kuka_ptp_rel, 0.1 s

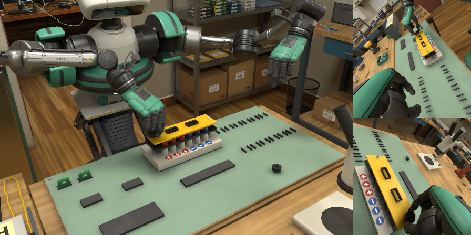R joints 131 50 -109 121 87 -54 41, 479 -62 990, -1 0 -100, 82 57 0, 8, tips 14 30 124, 17 63 126, 6 44 64, -10 41 57, -22 41 52. L joints 85 55 -37 75 103 -107 -54, 529 334 1063, 0 1 -100, -20 98 1, 11, tips 15 -29 124, 16 -65 126, 6 -43 74, -10 -40 66, -22 -39 60. Torso joints 193. Base. Camera 1207 -392 1475, -76 43 -49, 50 87 -3

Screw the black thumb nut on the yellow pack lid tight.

R: PTP_REL {A1 0.97, A2 -3.88, A3 -0.17, A4 -0.26, A5 -1.93, A6 -6.37, A7 13.21}
R: GRIP(0.0)
L: PTP_REL {A1 0.04, A2 -0.03, A3 -0.02, A4 -0.06, A5 -0.02, A6 -0.02, A7 -0.02}
L: GRIP(10.9)
